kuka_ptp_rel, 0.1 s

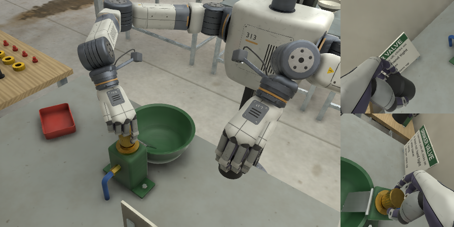R joints 95 47 -90 86 113 -63 -35, 596 -175 978, 0 -1 -100, 35 94 -1, 28, tips 15 18 124, 19 77 126, 6 45 64, -10 43 56, -22 41 52. L joints 105 40 -85 106 75 -81 58, 567 114 1072, 0 0 -100, -99 17 0, 47, tips 16 -13 125, 21 -75 125, 4 -76 125, -13 -67 121, -28 -70 110. Torso joints 627. Base. Camera 962 214 1508, -63 -42 -65, -59 81 5

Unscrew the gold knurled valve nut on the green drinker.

R: PTP_REL {A1 1.99, A2 0.74, A3 -2.40, A4 3.54, A5 -7.20, A6 2.43, A7 14.20}
R: GRIP(31.0)
R: SET_thumb({thumb_x -0.2, thumb_y -0.9, thumb_z 0.0})
R: SET_index({index_x -1.1, index_y 0.1, index_z 0.0})
R: SET_middle({middle_x 0.0, middle_y -0.5, middle_z 2.5})
R: SET_ring({ring_x 0.3, ring_y -1.5, ring_z 2.2})
R: SET_little({little_x -0.6, little_y -0.2, little_z 1.7})
L: PTP_REL {A1 -0.06, A2 -0.10, A3 -0.04, A4 -0.21, A5 -0.01, A6 0.06, A7 -0.10}
L: GRIP(32.1)
